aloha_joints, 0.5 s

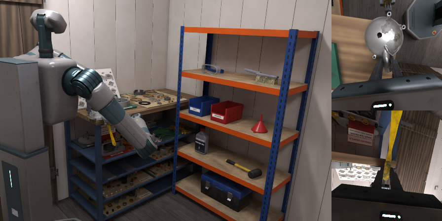R joints 29 28 -47 99 -76 46 -65, 544 63 867, 4 98 -20, -100 4 0, 21. L joints 106 40 -126 109 -86 63 -26, 573 243 887, 0 1 -100, -100 1 0, 26. Torso joints 709. Base. Camera -822 -1152 1470, 84 47 -28, 50 -86 4
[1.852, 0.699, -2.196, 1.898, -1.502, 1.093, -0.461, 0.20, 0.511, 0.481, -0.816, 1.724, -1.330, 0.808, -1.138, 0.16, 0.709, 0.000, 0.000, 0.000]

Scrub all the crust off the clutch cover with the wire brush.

[1.852, 0.697, -2.194, 1.898, -1.500, 1.091, -0.458, 0.01, 0.553, 0.489, -0.835, 1.779, -1.375, 0.788, -1.032, 0.00, 0.709, 0.000, 0.000, 0.000]
